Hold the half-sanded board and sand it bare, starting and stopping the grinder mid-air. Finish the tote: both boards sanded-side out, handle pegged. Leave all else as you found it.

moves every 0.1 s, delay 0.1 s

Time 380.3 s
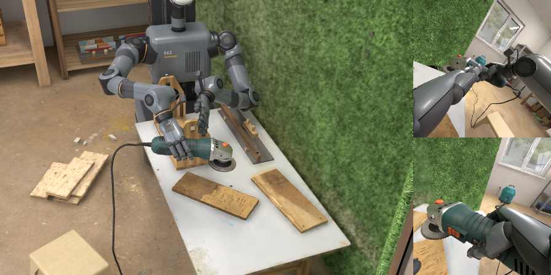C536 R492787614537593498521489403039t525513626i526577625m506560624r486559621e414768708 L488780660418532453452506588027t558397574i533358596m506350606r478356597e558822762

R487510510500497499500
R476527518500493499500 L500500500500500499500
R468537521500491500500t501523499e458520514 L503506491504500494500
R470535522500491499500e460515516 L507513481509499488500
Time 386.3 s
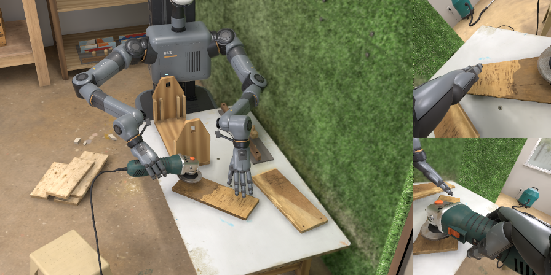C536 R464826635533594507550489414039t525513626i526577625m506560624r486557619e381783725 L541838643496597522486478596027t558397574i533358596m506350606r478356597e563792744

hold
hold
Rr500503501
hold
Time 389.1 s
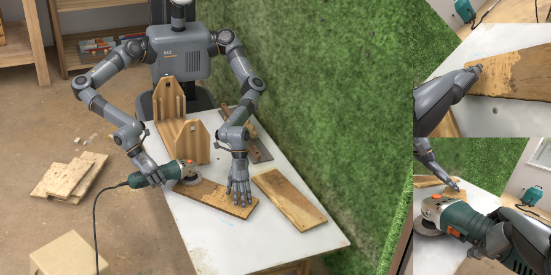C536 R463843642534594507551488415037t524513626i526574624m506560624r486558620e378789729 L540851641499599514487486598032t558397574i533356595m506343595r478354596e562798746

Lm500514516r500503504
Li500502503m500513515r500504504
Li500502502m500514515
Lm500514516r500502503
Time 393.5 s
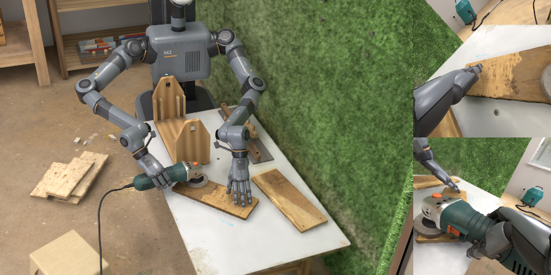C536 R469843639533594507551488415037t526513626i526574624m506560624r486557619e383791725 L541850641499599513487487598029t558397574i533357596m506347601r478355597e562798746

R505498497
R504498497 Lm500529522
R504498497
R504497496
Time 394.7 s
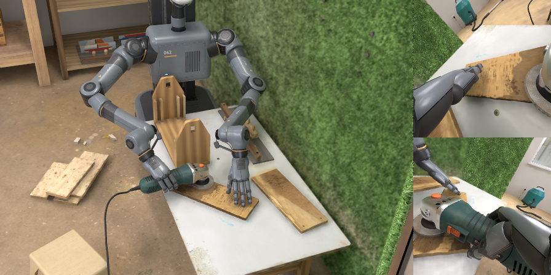C536 R475843636533594507551488415037t524513626i526573624m506560624r486557619e389792722 L541850640499599513487487598029t558397574i533357596m506348602r478355597e562798746

R504497496
R504497496
R505498496 Lm500526520
R505498496
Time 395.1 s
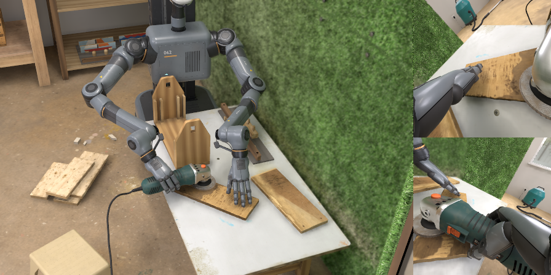C536 R477843634533594507551489415037t524513626i526573624m506560624r486557619e391792720 L541850640499599513487487598029t558397574i533357596m506348602r478355597e562798746

R504498497
R504497497
R505497496
R504497496
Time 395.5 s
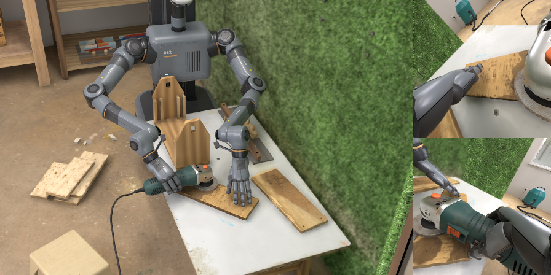C536 R479843633533594507551489415037t524513626i526573624m506560624r486558619e393793719 L541850640499599513487487598029t558397574i533357596m506347602r478355597e562798746

R504498496
R504498496
R505498496 Lm500526520
R505498496
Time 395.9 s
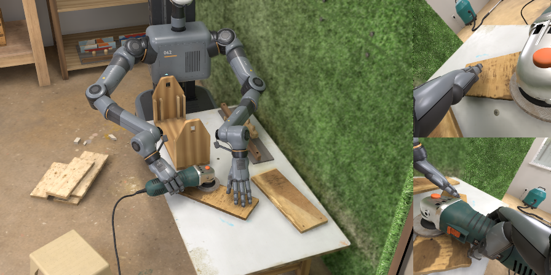C536 R481843632533594507552489415037t524513626i526573624m506560624r486558619e396793718 L541850640499599513487487598029t558397574i533357596m506347602r478355597e562798746

R505497496
R504497496
R504498496t504524498i498480495m500490495r500497499 Lm500525521
R505498497
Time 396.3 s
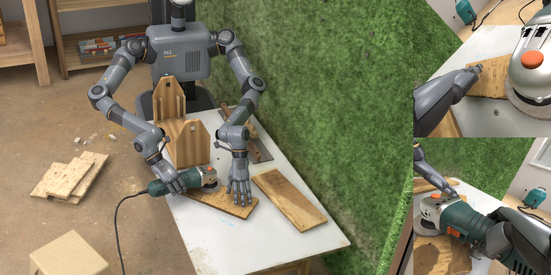C536 R483843631533594507551489415037t524513626i526573624m506560624r486558619e398793717 L541850640499599513487487598029t558397574i533357596m506347601r478355597e562798746

R504498496
R504498496
R504498496
R505498497
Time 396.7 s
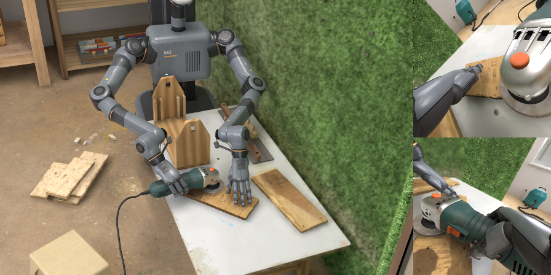C536 R485843630533594507551489415037t525513626i526573624m506560624r486557619e400793716 L540850641499599513487487598029t558397574i533357596m506347601r478355597e562798746

R504497496
R504497496 Lm500525520
R505498496
R505498497500501502500 Lm500526520
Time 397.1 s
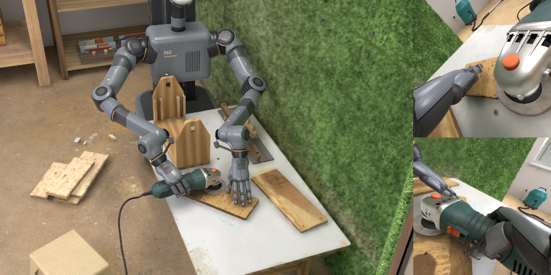C536 R487843629533594507551489415037t525513626i526573624m506560624r486557619e403793715 L540850641499599513487487598029t558397574i533357596m506347601r478355597e562798746

R504498496
R504498496500502501500
R504498497t502525498
Lm500525520
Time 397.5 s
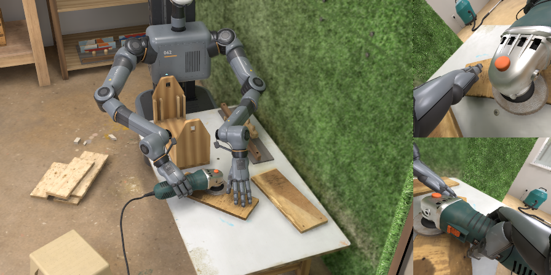C536 R489843627532595507551489415037t525513626i526573624m506560624r486557619e405793715 L541850641499599513487487598029t558397574i533357596m506347601r478355597e562798746

hold
hold
hold
hold
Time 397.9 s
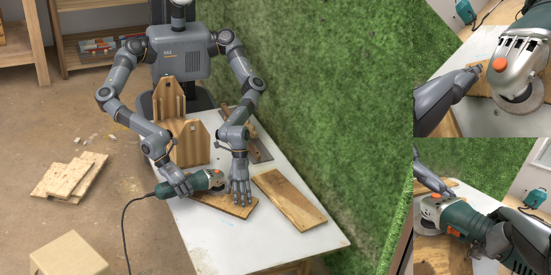C536 R490843627532595507551489415038t524512626i526573624m506560624r486557619e406793714 L541850641499599513487487598029t558397574i533357596m506347601r478355597e562798746

hold
hold
hold
hold
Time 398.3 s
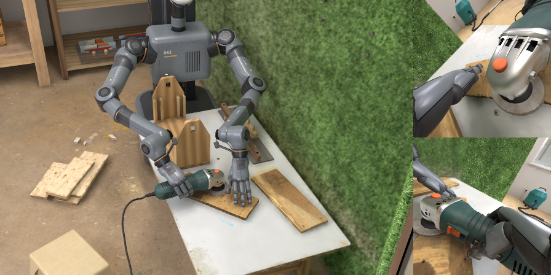C536 R490843627532594507551489415038t524512626i526573624m506560624r486557619e406793714 L541850641499599513487487598029t558397574i533357596m506347601r478355597e562798746

hold
Lm500524520
hold
hold
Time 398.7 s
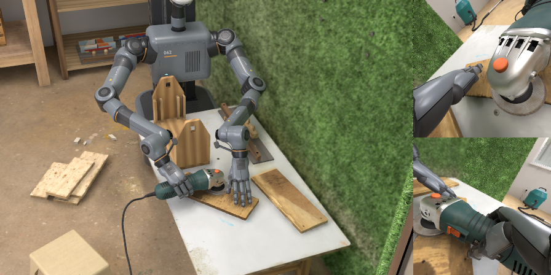C536 R490843627532594507551489415038t524512626i526573624m506560624r486557619e406793714 L541850641499599513487487598029t558397574i533357596m506347601r478355597e562798746

hold
Lm500525521
hold
hold
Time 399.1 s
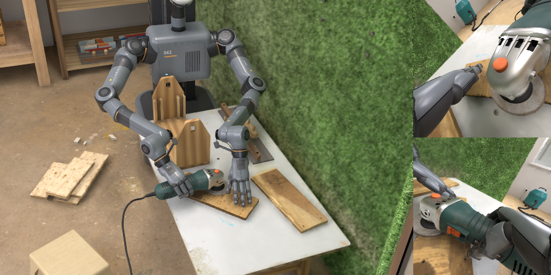C536 R490843627532595507551489415038t524512626i526573624m506560624r486557619e406793714 L540850641499599513487487598029t558397574i533357596m506347601r478355597e562798746

hold
Rt503524498i499481496r500496498
hold
hold
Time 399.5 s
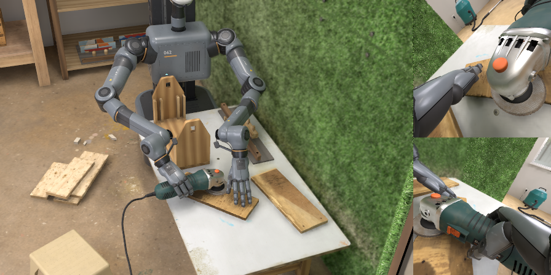C536 R490843627532595507551489415038t524512626i526573624m506560624r486557619e406793714 L540850641499599513487487598029t558397574i533357596m506347601r478355597e562798746

hold
hold
hold
hold
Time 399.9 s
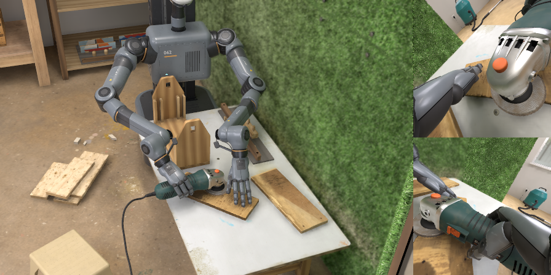C536 R490843627532594507551489415038t524512626i526573625m506560624r486557619e406793714 L540850641499599513487487598029t558397574i533357596m506347601r478355597e562798746

hold
hold
hold
hold
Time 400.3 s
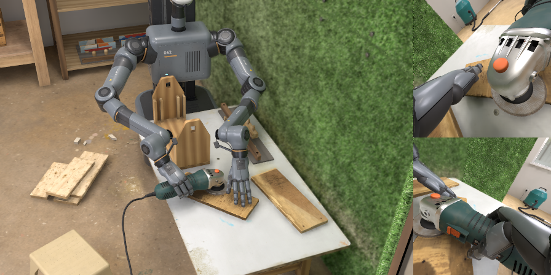C536 R490843627532594507551489415038t524512626i526573625m506560624r486557619e406793714 L540850641499599513487487598029t558397574i533357596m506347601r478355597e562798746

hold
Lm500525520
hold
hold
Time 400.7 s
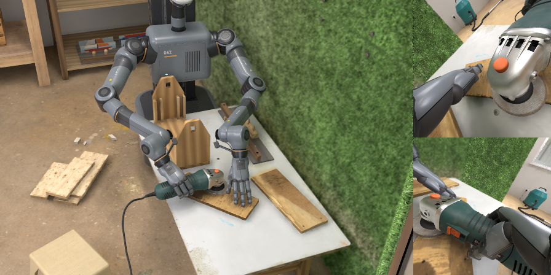C536 R490843627532594507551489415038t524512626i526573625m506560624r486557619e406793714 L540850641499599513487487598029t558397574i533357596m506347601r478355597e562798746

hold
hold
hold
hold
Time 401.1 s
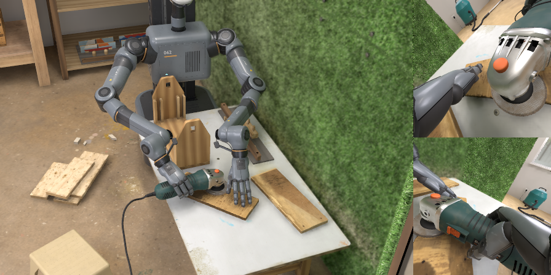C536 R490843627532594507551489415038t524512626i526573625m506560624r486557619e406793714 L540850641499599513487487598029t558397574i533357596m506347602r478355597e562798746

hold
hold
Lm500524519
hold
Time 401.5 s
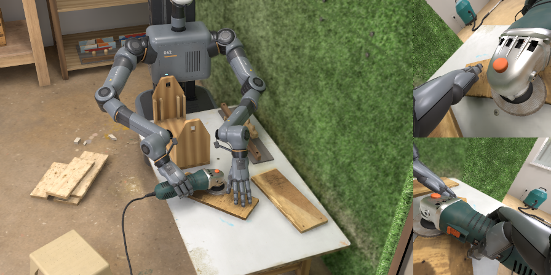C536 R490843627532594507551489415038t524512626i526573625m506560624r486557619e406793714 L540850641499599513487487598029t558397574i533357596m506347602r478355597e562798746

hold
R500499498
R499500498
R498499496
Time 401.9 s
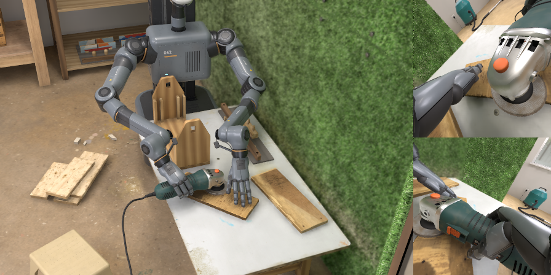C536 R490843627532594507551489415038t524512626i526573625m506560624r486557619e406794714 L540850641499599513487487598029t558397574i533357596m506347601r478355597e562798746

R497499495
R497499495
R497499495
R497499495e502495498 Lm500524520
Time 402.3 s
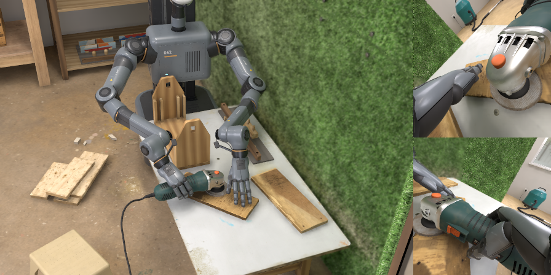C536 R489843626532594506551488415038t525512626i526573625m506560624r486557619e407793714 L540850641499599513487487598029t558397574i533357596m506347601r478355597e562798746

R498499496e502495497
R497498496e502496497
R497498495e503497498 Lm500524520
R497498495t500525498i499481496e503497498
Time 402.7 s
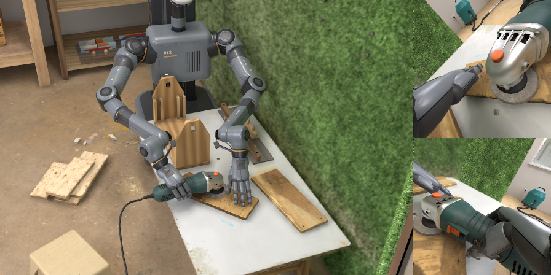C536 R488843624532594506550488414037t526512626i526573625m506560624r487557618e408793714 L540850641499599513487487598029t558397574i533357596m506347601r478355597e562798746

R497498495e503498498
R497498495e503498498
R498499495e504497498
R497499495e503497498
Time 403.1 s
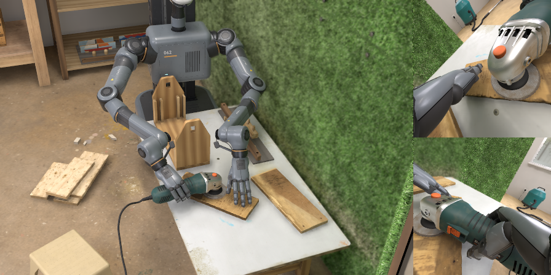C536 R487843622532594506551489414037t524512626i526573625m506560624r486557619e409792713 L540850641499599513487487598029t558397574i533357596m506347601r478355597e562798746

R497499495e503497498
R497499495e503497498
R498499496e503498498
R498499496e504498497
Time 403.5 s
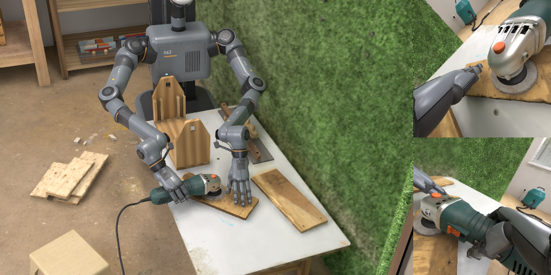C536 R486843620532594506550488414037t525512626i526573625m506560624r486557619e410792713 L540850641499599513487487598029t558397574i533357596m506347601r478355597e562798746

R498499495e504497498
R497499495e504497498
R497499496e504498497
R497499496e504498497
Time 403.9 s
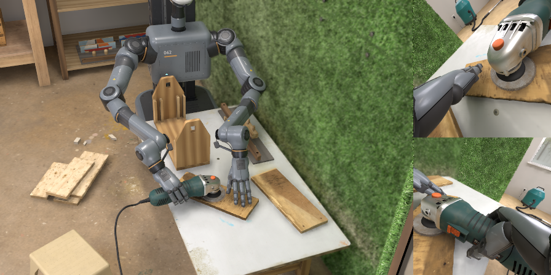C536 R486843618532594506550488414037t525512626i526573625m506560624r486557619e412791712 L540850641499599513487487598029t558397574i533357596m506347601r478355597e562798746

R497499496e503498498
R497499495e504497498
R497499495e505497498
R498499496e505497497
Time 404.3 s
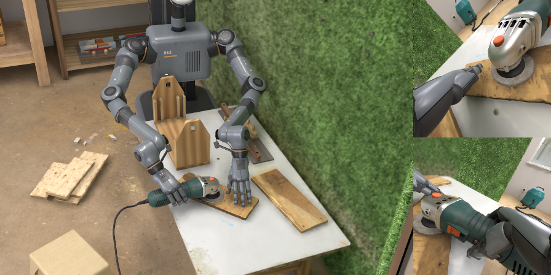C536 R484843616532595506550488414037t525512626i526573625m506560624r486557619e413791712 L540850641499599513487487598029t558397574i533357596m506347601r478355597e562798746

R497499496e504498498
R497499495e505497498
R497499495e506497497
R498499496e505497498
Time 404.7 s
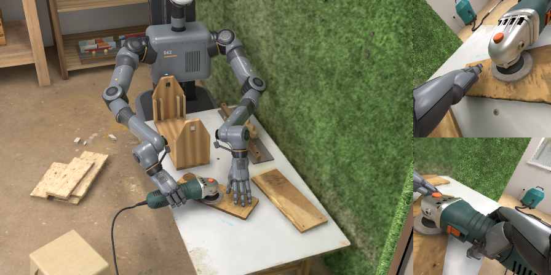C536 R483843614532594506550488414037t525513626i526573625m506560624r487557618e415791711 L540850641499599513487487598029t558397574i533357596m506347601r478355597e562798746

R497499496e505497497
R497499495e506496498
R497498496e505497497 Lm500524521
R496498497t499525498r500497499e502498498
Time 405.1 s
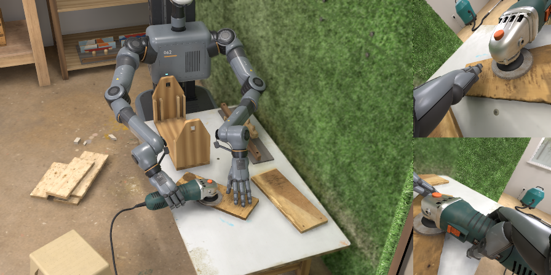C536 R482844613532595506550489414037t525513626i526573625m506560624r487557619e418790711 L540850641499599513487487598029t558397574i533357596m506347601r478355597e562798746

R495498498e499498498
R495498499e497498499 Lm500525520
R496499501e495499499 Lm500526521
R495499501e493499500 Lm500526520
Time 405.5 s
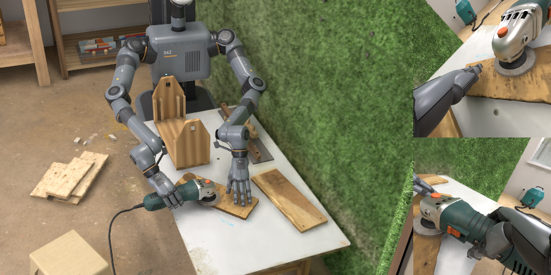C536 R481843612532595506550489414037t524512626i526573625m506560624r486557619e418790711 L540850641499599513487487598029t558397574i533357596m506347602r478355597e562798746

R495499501e494501500 Lm500524519
R496499502e493500501 Lm500523519
R496499502t502524498i499481496e493499501
R496499502e493499501 Lm500523519
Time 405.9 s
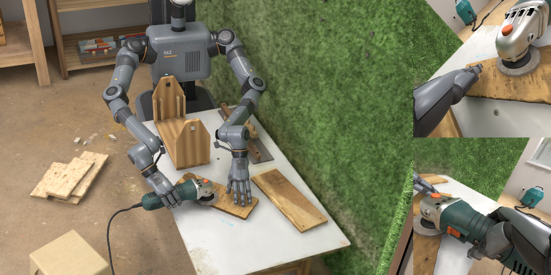C536 R479843613532595506550489414038t524513626i526573625m506560624r486557619e415790711 L540850641499599513487487598029t558397574i533357596m506348602r478355597e562798746

R496499502e493499501 Lm500523519
R496499502e493499501
R495499502e493499501
R495499502e493499501 Lm500523519
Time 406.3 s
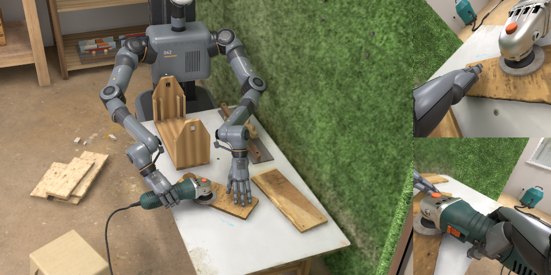C536 R477844614532595506550489414037t524513626i526573625m506560624r486557619e412791712 L540850641499599513487487598029t558397574i533357596m506347602r478355597e562798746

R496499502e494499501 Lm500523518
R496499502e494499501
R496498502e494499501
R496498502e494499501
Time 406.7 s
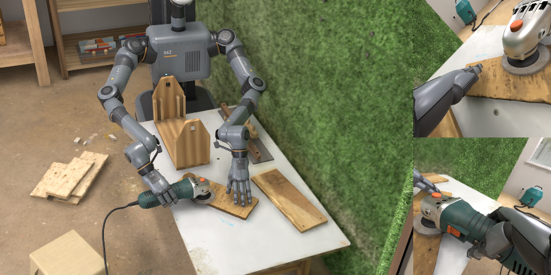C536 R476844615532595506550489414037t525513626i526573625m506560624r486557619e409791713 L540850641499599513487487598029t558397574i533357596m506347601r478355597e562798746

R496499502e494499501 Lm500524519
R496499502e495499500
R495499502e494499501 Lm500524520
R496499503e494499501 Lm500525520
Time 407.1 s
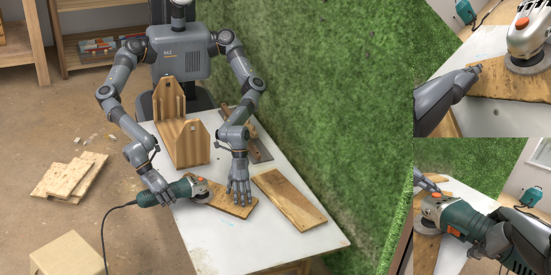C536 R474843616532595506550489414037t525513626i526573625m506560624r486557619e407791713 L540850641499599513487487598029t558397574i533357596m506347601r478355597e562798746

R495498502e494498501
R496498502e495498500
R496499502e495499501
R495499501e496499500
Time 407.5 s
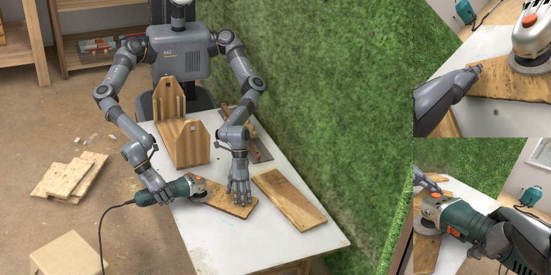C536 R472843617532595506550489414037t524512626i526573625m506560624r486557619e404791714 L540850641499599513487487598029t558397574i533357596m506347601r478355597e562798746

R495499502e495498500
R496499503e494498501 Lm500525521
R496499502
R495499502
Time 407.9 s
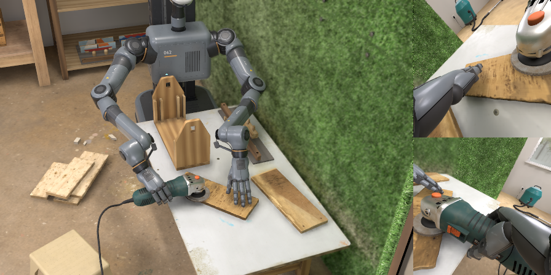C536 R470843618532595506550489414037t525513626i526573625m506560624r486557619e402791715 L540850641499599513487487598029t558397574i533357596m506347601r478355597e562798746

R496498502 Lm500524520
R497498502
R496499502
R495499502
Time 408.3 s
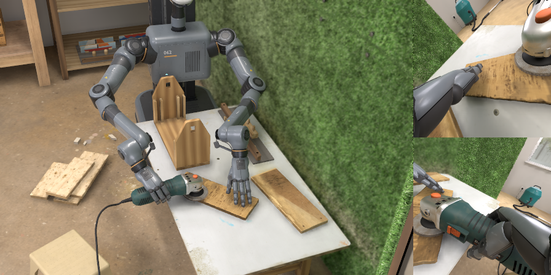C536 R469843619532595506550489414037t524513626i526573625m506560624r486557619e400791716 L540850641499599513487487598029t558397574i533357596m506347602r478355597e562798746

R495499502
R496499502
R496499502
R496499502
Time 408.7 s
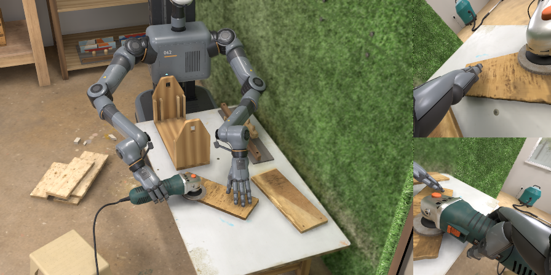C536 R467843620532595506550489414037t525513626i526573625m506560624r486557619e398791717 L540850641499599513487487598029t558397574i533357596m506347602r478355597e562798746

R496499502
R496499502
R496499502 Lm500523519
R496499502
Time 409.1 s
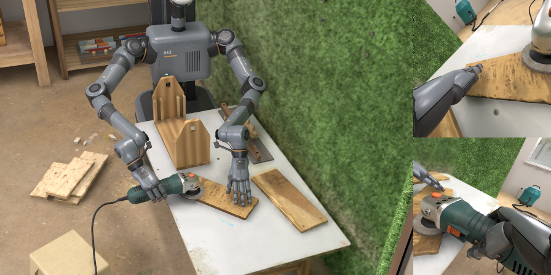C536 R465843621532595506550489414037t525513626i526573625m506560624r486557619e396791718 L540850641499599513487487598029t558397574i533357596m506347602r478355597e562798746

R496499502
R496498502
R495498502t499524498i499481496
R495499502
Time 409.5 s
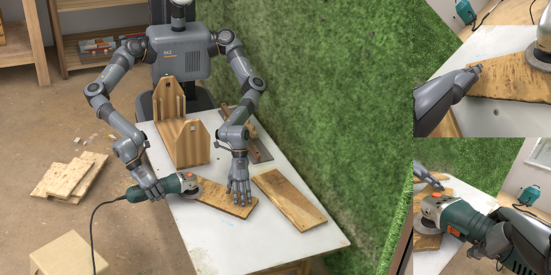C536 R463843623532595506550489414037t525513626i526573625m506560624r486557619e394791719 L540850641499599513487487598029t558397574i533357596m506347602r478355597e562798746

R496499502
hold
hold
hold
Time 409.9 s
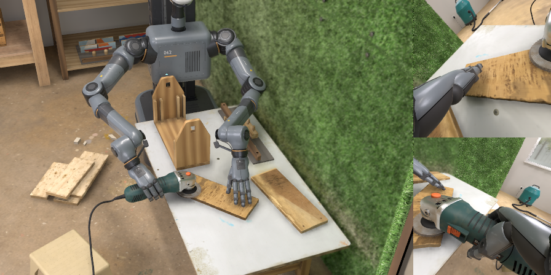C536 R462843623532595506550489414037t524513626i526573625m506560624r486557619e392791719 L540850641499599513487487598029t558397574i533357596m506347602r478355597e562798746

hold
hold
R498499501
R497499502500499501500 Lm500522519
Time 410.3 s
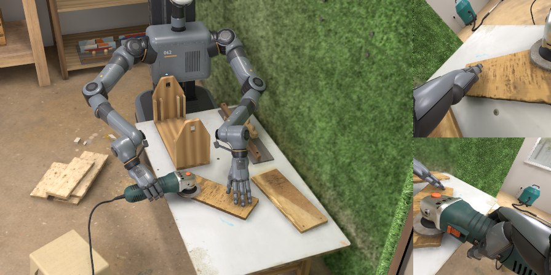C536 R462843623532595506550489414037t524513626i526573625m506560624r486557619e392791719 L540850641499599513487487598029t558397574i533357596m506347602r478355597e562798746

R496499502
R496499502
R496499502
R496499503
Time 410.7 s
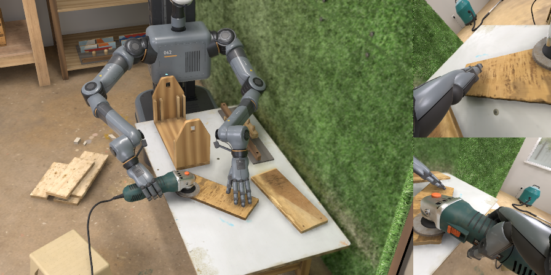C536 R460843624532595506550489414037t524513626i526573625m506560624r486557619e391791720 L540850641499599513487487598029t558397574i533357596m506347601r478355597e562798746

R496499503
R495499502 Lm500522519
R496499502
R496499502 Lm500522518
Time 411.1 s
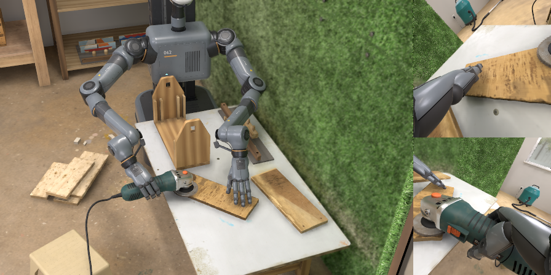C536 R458843625532595506550489414037t524513626i526573625m506560624r486557619e389791721 L540850641499599513487487598029t558397574i533357596m506347601r478355597e562798746

R496499502
R496499502t501524498i499481496
R496499502 Lm500522518
R496499502
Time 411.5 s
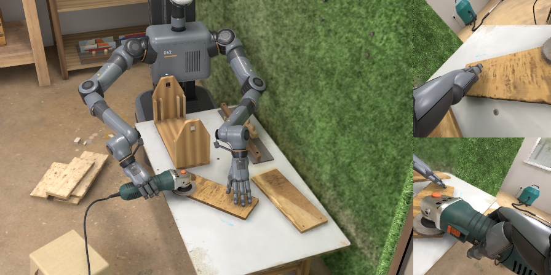C536 R457843626532595506550489414037t524513626i526573625m506560624r486557619e387790722 L540850641499599513487487598029t558397574i533357596m506347601r478355597e562798746

R496499502
R496499503
hold
hold
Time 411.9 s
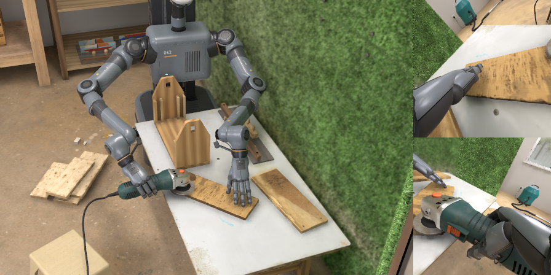C536 R455843627532595506550489414037t525513626i526573625m506560624r486557619e386790723 L540850641499599513487487598029t558397574i533357596m506347601r478355597e562798746

hold
hold
hold
hold
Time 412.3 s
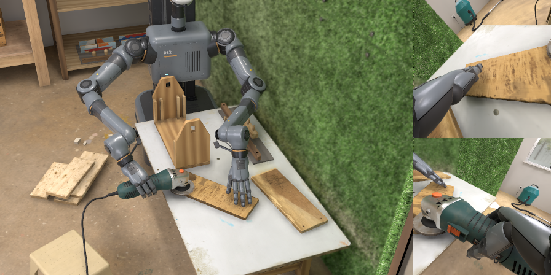C536 R455843628532595506550489414037t525513626i526573625m506560624r486557619e385790724 L540850641499599513487487598029t558397574i533357596m506347601r478355597e562798746

hold
hold
hold
hold
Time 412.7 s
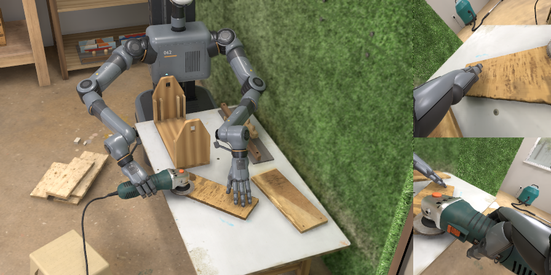C536 R455843628532595506550489414037t525513626i526573625m506560624r486557619e385790724 L540850641499599513487487598029t558397574i533357596m506347601r478355597e562798746

Lm500521519
hold
hold
Lm500521518
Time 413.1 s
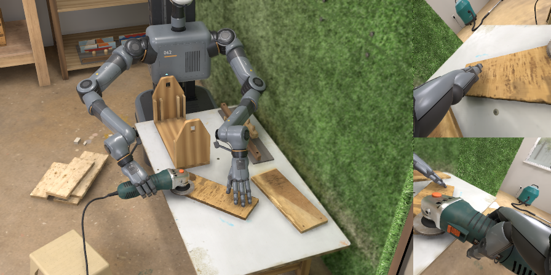C536 R455843628532595506550489414037t525513626i526573625m506560624r486557619e385790724 L540850641499599513487487598029t558397574i533357596m506347601r478355597e562798746

Rt499524498i499482496
hold
hold
hold
